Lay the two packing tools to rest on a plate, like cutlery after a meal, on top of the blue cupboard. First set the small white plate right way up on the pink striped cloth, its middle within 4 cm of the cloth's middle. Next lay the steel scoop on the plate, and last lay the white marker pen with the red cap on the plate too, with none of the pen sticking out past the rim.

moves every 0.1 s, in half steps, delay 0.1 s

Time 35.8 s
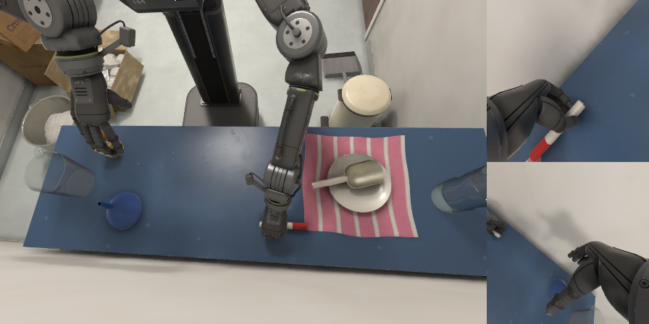C571 R432602305500600500495500400081t513490603i518589604m503590605r489590602l476588586e366547365 L501682266500600500520500598013t513473604i517446605m503448605r489451602l477451592e521606354

hold
Lt500488496
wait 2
L499474504
L501446504500498500500
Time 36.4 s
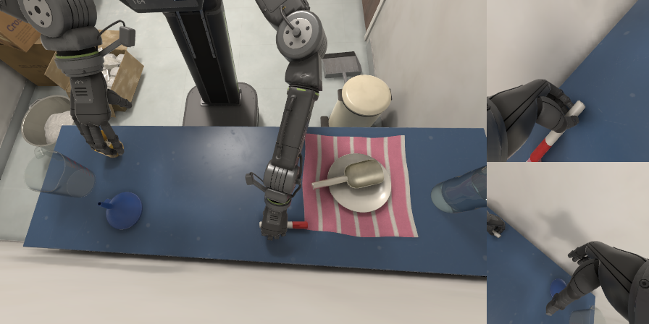C571 R432602305500600500495500400081t513490603i518589604m503590605r489590602l476588586e366547365 L501682266500600500520500598012t514473604i518447605m503449605r489453602l477452592e521606354

L518410509500496500500
L540392520502494500500
L582402533504490499500
L619426547506486499500e576458554
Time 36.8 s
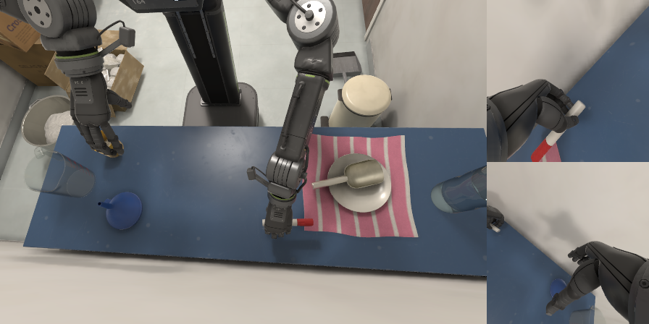C571 R432602305500600500495500400081t513490603i518589604m503590605r489590602l476588586e366547365 L505670267500600500517500598012t514473604i518447605m503449605r489453602l477452592e526599356

L649456556508482499500t499488496e575476561
L666476562508480499500e569486562
L673486565508478499500
L673492565508478499500
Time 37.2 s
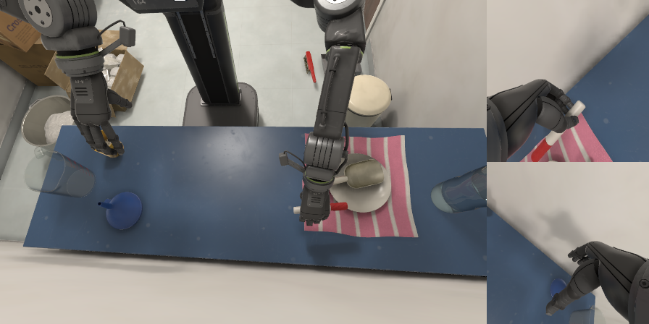C571 R432602305500600500495500400081t513490603i518589604m503590605r489590602l476588586e366548365 L527663275501600503508497600012t513473604i518447605m503449605r489453602l477452592e538593365

L664502562508478499500
L649516556508480501500
L610530543
L567542527504492499500
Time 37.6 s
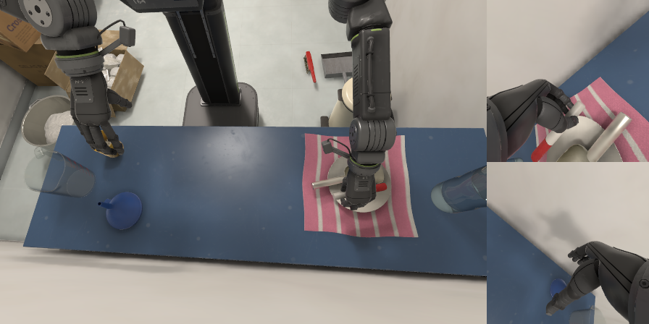C571 R432602305500600500495500400081t513490603i518589604m503590605r489590602l476588586e366547365 L553664284500600508497492600012t513473604i518447605m503449605r489453602l477452592e546595374

L531534515
hold
L501506504
hold
